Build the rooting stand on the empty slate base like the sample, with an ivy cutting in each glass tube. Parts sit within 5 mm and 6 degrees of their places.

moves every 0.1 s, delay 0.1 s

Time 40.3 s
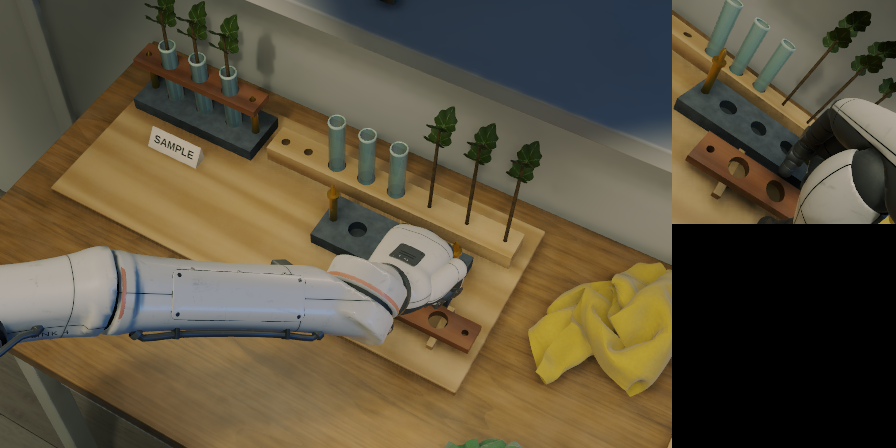C554 R516787423505600508550491586031t521530676i521604678m509561605r486558594l470556585e410685359

R497501496
R495501493i500499500
R494499491
R494499491
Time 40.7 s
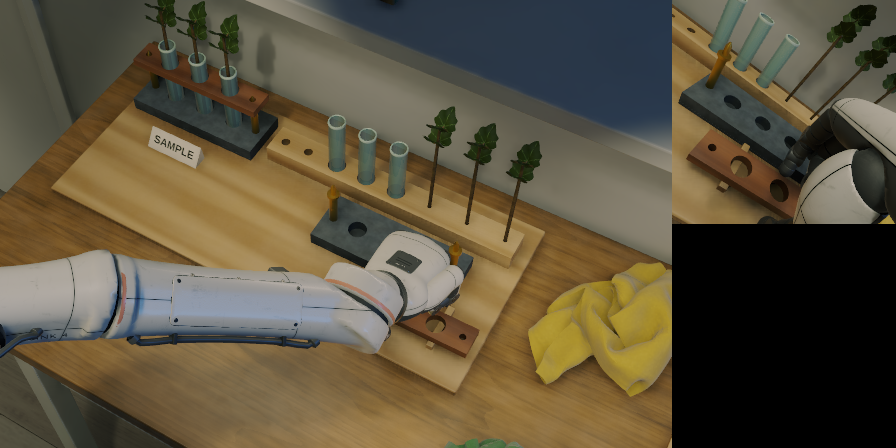C554 R515788421505600508550490586032t521530676i522604678m509561605r486558594l470556585e408684358

R495499493
R497500495
R499499499
R500499503
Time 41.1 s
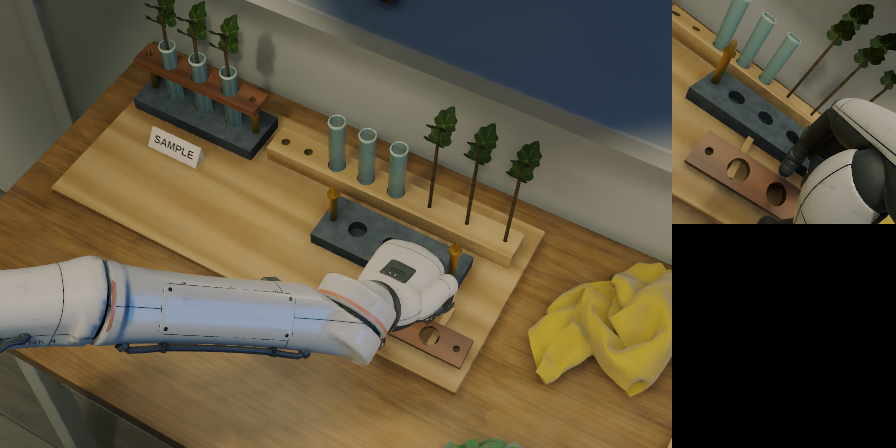C554 R514788418505600508550490586031t521530676i522604678m509561605r486558594l470556585e408683357

R501499505
R502500505
R502500503
hold
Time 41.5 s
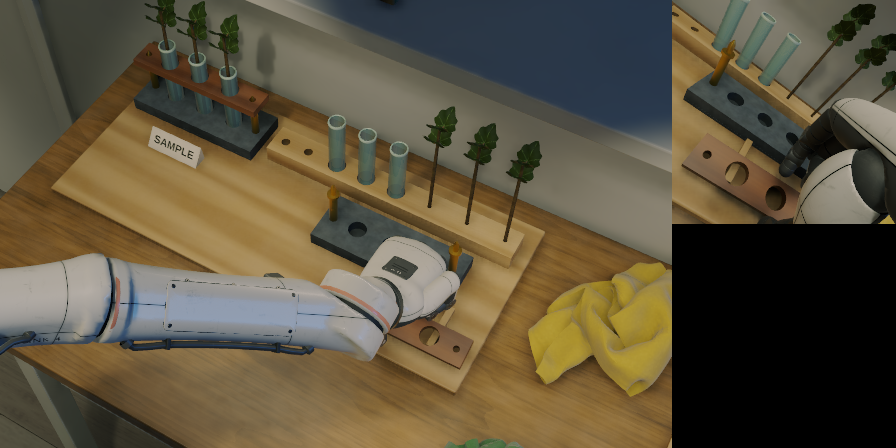C554 R515788420505600508550490586031t521530676i522604678m509561605r486558594l470556585e409684358

hold
hold
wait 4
R498496497
R496492494
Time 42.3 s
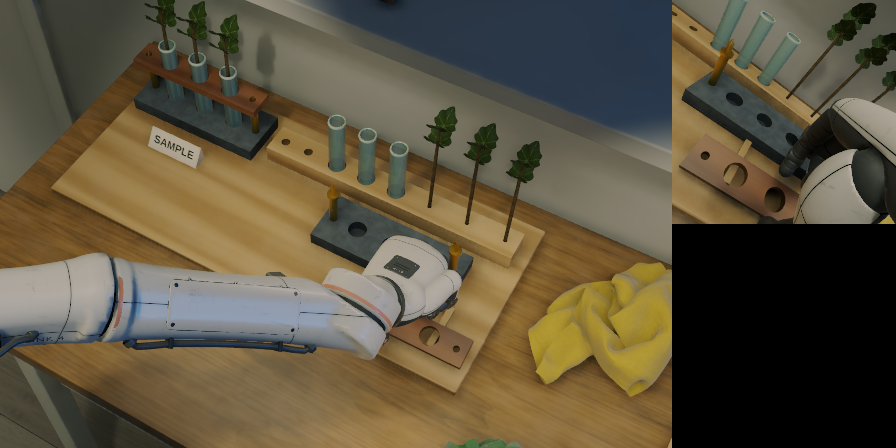C554 R515788420505600508550490586031t521530676i522604678m509561605r486558594l470556585e408684358

R493492491
R492494490
R494497491
R495500493
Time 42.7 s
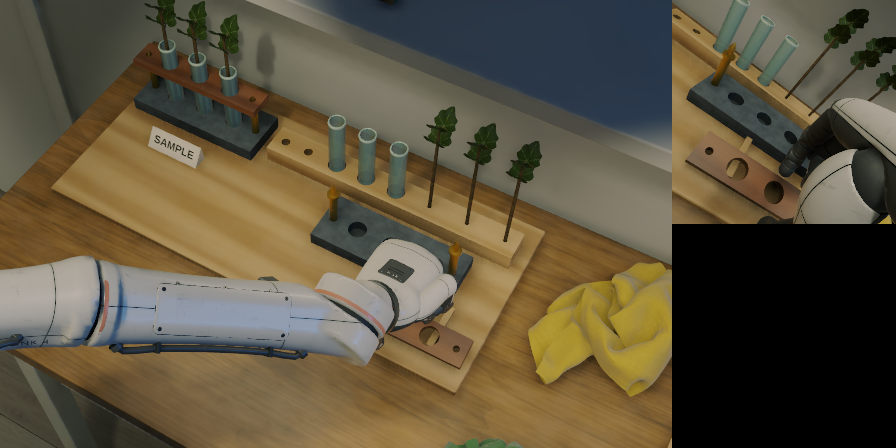C554 R512786416506600508550490586031t521530676i522604678m509561605r486558594l470556585e405682356

R497502496
R499502499
R500503502
R501504504
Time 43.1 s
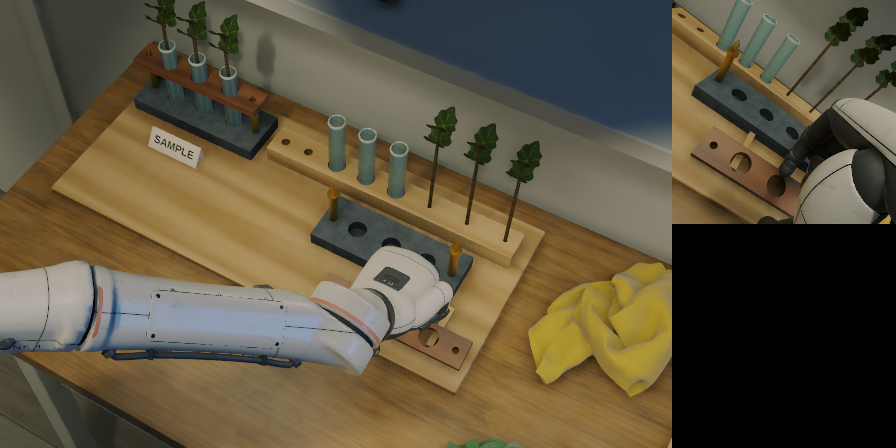C554 R512786415506600508550490586031t521530676i522604678m509561605r486558594l470556585e405682356

R502503505
R502502505
R501500504
R501498503i499501500
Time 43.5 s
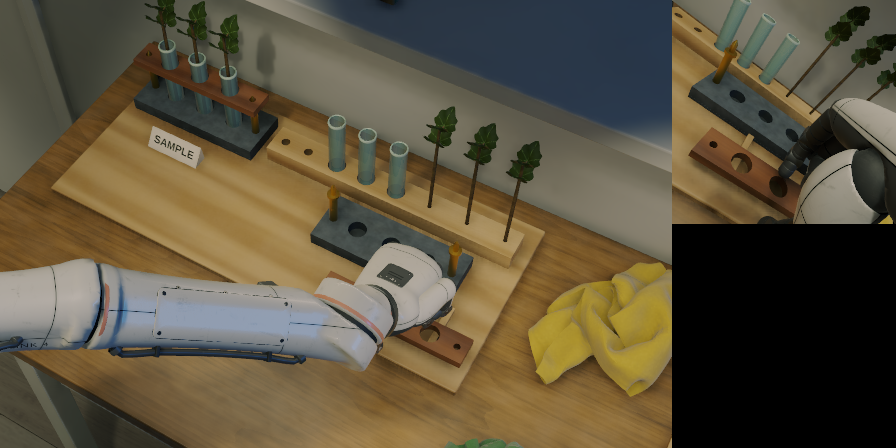C554 R513787417505600508550490586031t521530676i522602678m509561605r486558594l470556585e407683357

R502498506
R503499508
R503501507
R502502504
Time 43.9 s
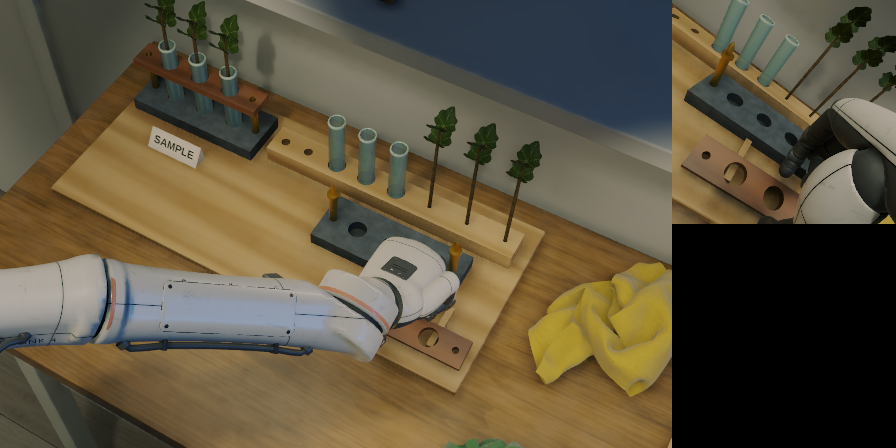C554 R515787420505600508550491586031t521530676i521603678m509562605r486558594l470556585e408684358

R501502502
hold
hold
hold
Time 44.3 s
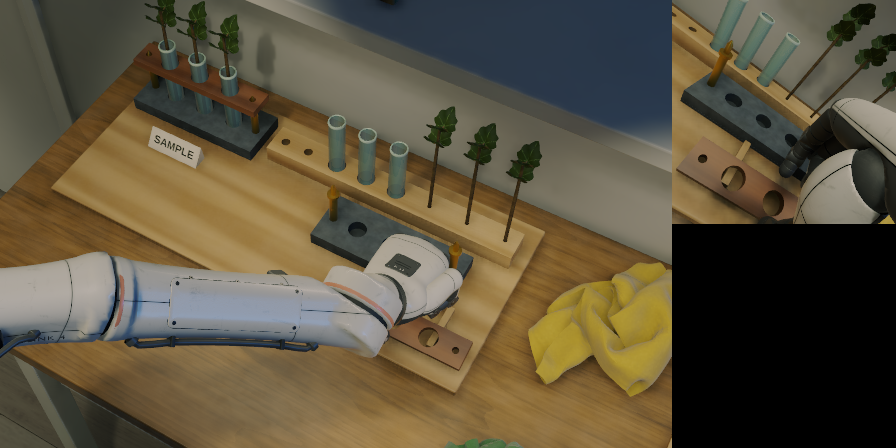C554 R515788421505600508550491586031t521530676i521603678m509562605r486558594l470556585e409684358

R497496497502500499500t500505500i500495500
R495494494504500497500t500510500i500490500
R494494491506500496500t500503500i500497500m500500499l501500499
R493496491507500496500i500499500m500501500l501500500
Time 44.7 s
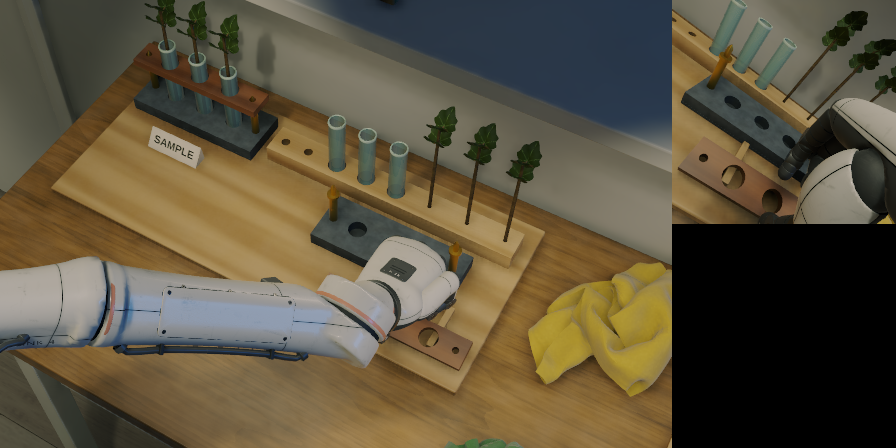C554 R514786419509599513550484585021t522537676i521597678m509561605r486558594l470556585e406682356

R494498491507500496500t500502500i500496500
R495500492506500497500t500503500i500496500m500500501
R497501495504500499500t500504500i500495500
R499502499t500501500
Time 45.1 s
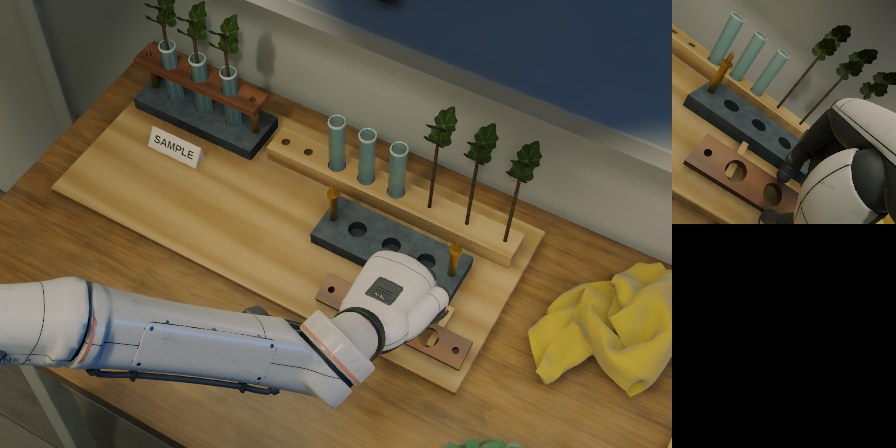C554 R513786416514597522549474583019t522538676i522594678m509562606r486558594l470556585e404681354

R500503502500500500500t500505499i500494499m500500498r500500498l500500498
R499503502t500499500i500499500m500500499r500499500l500499500
R499503501t500504499i500495499m500500499r500500499l500500499
R500504502t500507499i501492498m500500496r499501496l500501497
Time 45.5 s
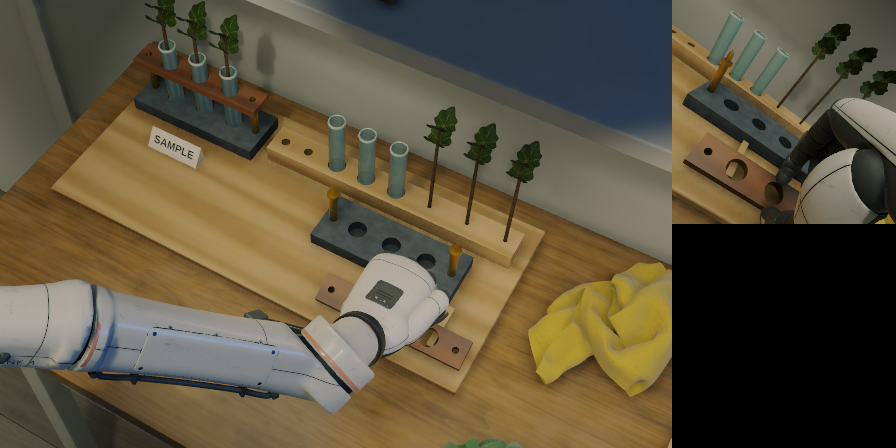C554 R513787416514597522549474583016t522540676i522592678m509562604r486557593l470555584e405681354

Rt500510498i501489497m500500495r500500496l501501496
Rt499498501i499503500m500500502r500500502l500500502
Ri499507502m500500503r500500503l500500503
Ri498511503r500500503l500500503
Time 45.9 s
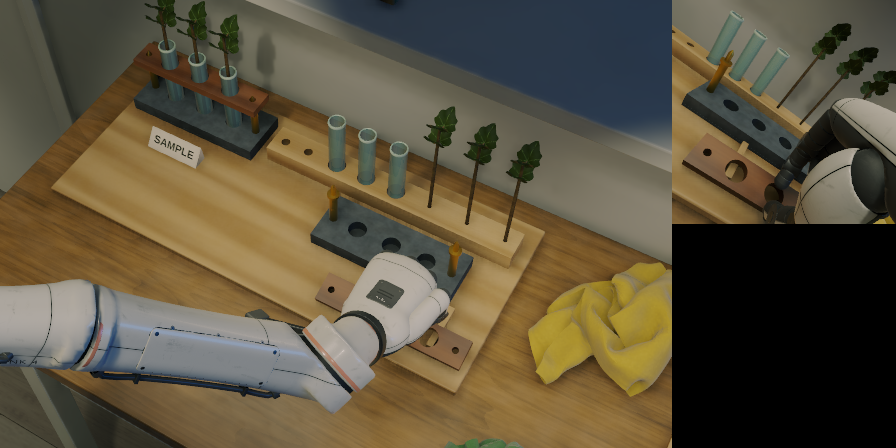C554 R513787417514596523549474583011t521543676i522589677m509561604r486557592l470556584e405682354

Ri499508502m500500502r500500501l500499501
Rt501499500
R500502501501500499500m499500501
R500502502503500498500
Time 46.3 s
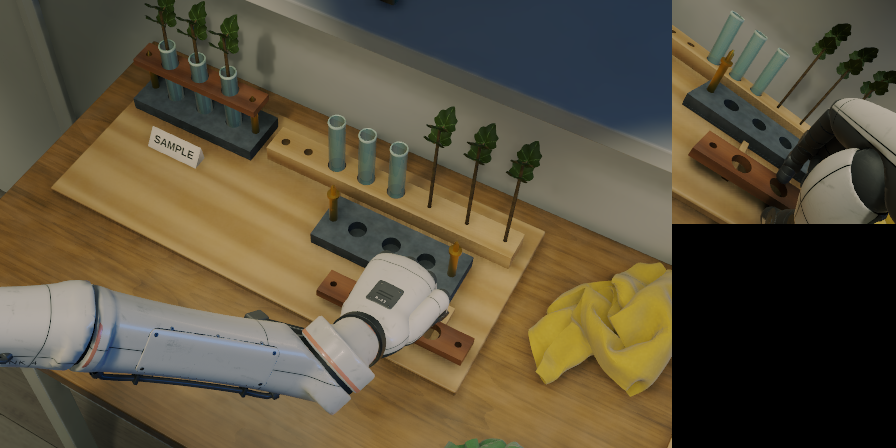C554 R513788417514596523548473583017t521540676i521596679m509562606r486557593l470555585e405682354

R500501502504500498500i499500500
R501500503503500498500i500499500
R501499503502500499500i500498499
R501498503
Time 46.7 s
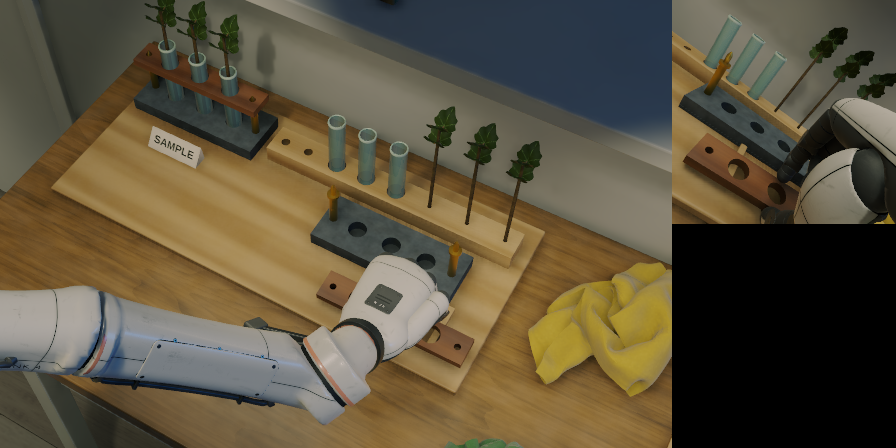C554 R514788419517595528548468582017t522540676i522595679m508562605r486557593l470555585e406682354

R500496502499500500500i501498499m499500500
R500493501497500501500t500495500i501504500
R500491502495500503500t500489500i501510500
R500493502493500504500t500489500
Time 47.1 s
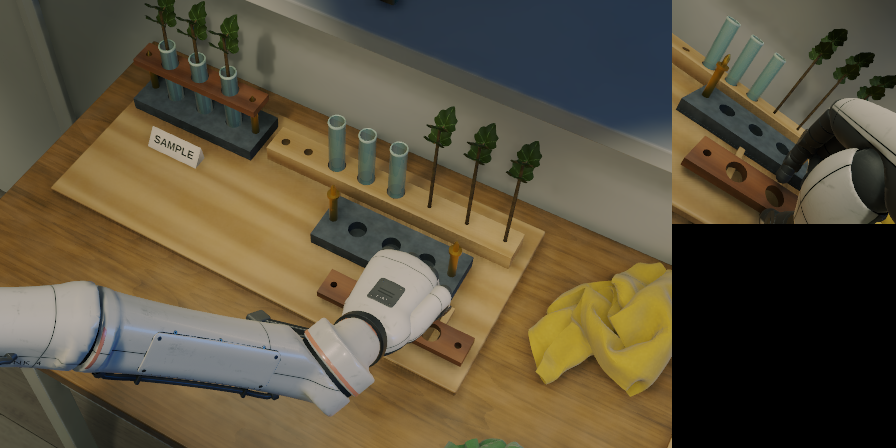C554 R514786419514596524548472583024t521535677i523597678m508562606r486557593l470555585e406682355

R501496503492500505500t500494500
R502499504491500505500t500499500
R502502505491499505500t500501500i499500500
R501503504492500504500
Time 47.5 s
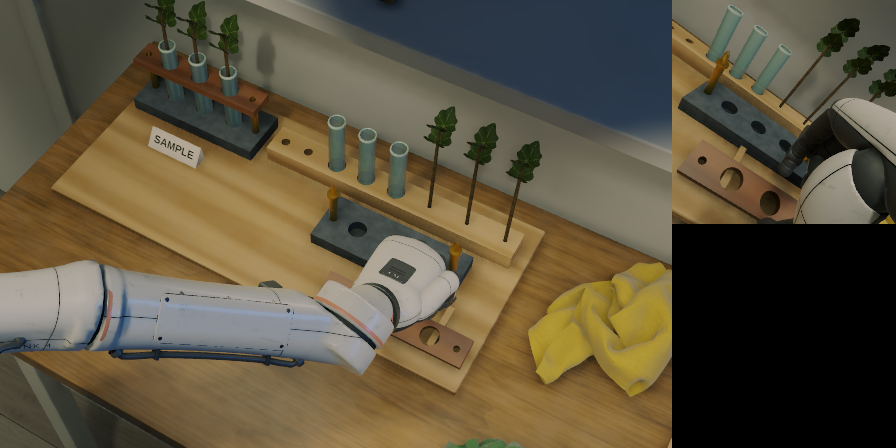C554 R515786420506599509550489586032t521529677i523603678m508562605r486557593l470555585e408684358

Rt500501500
R499499500499500500500
Ri499500500m501500500
hold
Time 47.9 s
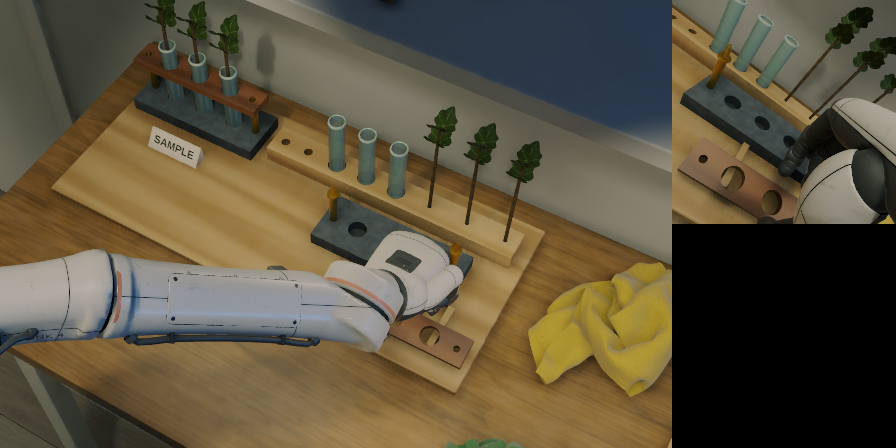C554 R515786420505600507550492586032t522530677i523603678m508562605r486557593l470555585e409684359

R498499499501500499500t500504500i499498500
R497498496505500497500t500509500i499492500
R495498492509500495500t500501500i500499500
R494499490511500494500t500504499i500495499m500500498r500500499l501501498
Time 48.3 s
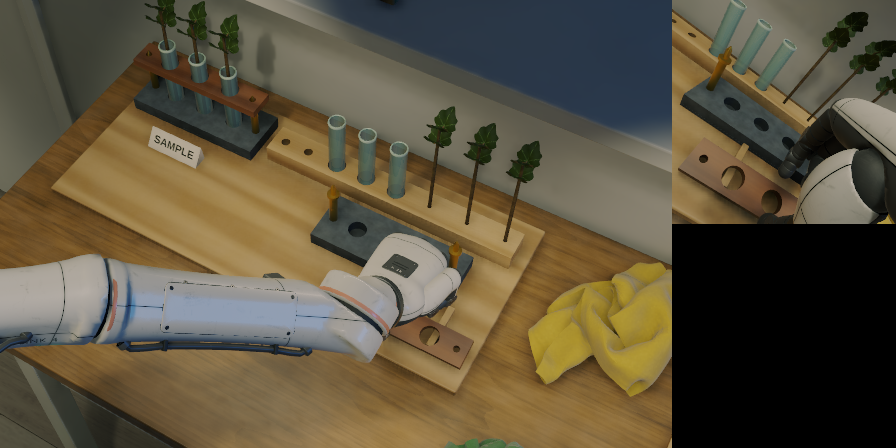C554 R515786419509599514549484585023t522536677i522599678m509561605r486557593l470555585e407683356

R494499490512500493500t500502500i500497500m500501500r500500501l501500500
R495501492511500494500m500500501
R496502494509500495500t499502501i499498501l500500501
R498503498t499503500i499496500m500500501
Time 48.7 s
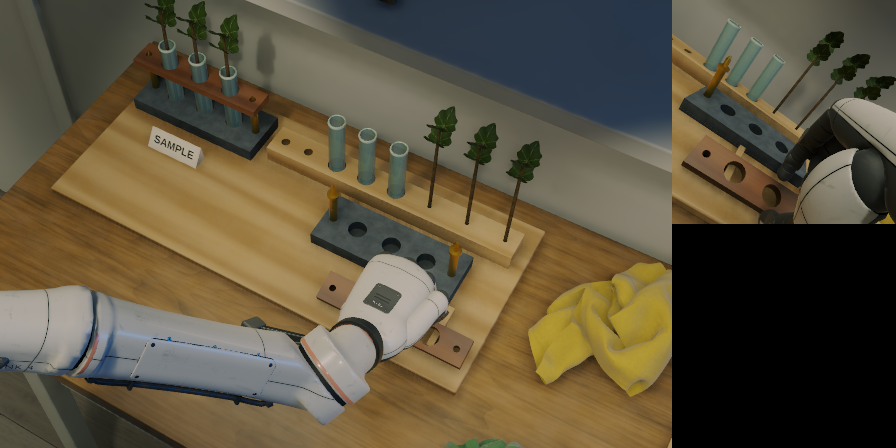C554 R513786417518594529547466581021t522537677i522597678m509561605r486557594l470555585e405681353

R500503501t500503499i500496499m500500499r500500499l500500499
R500502502500500500500t500501500i500498500m500501500r499500500l500500499
R499502501t500502500i500497500r500500499
R499502501t501506499i501493499m500500498r500500497l500501498
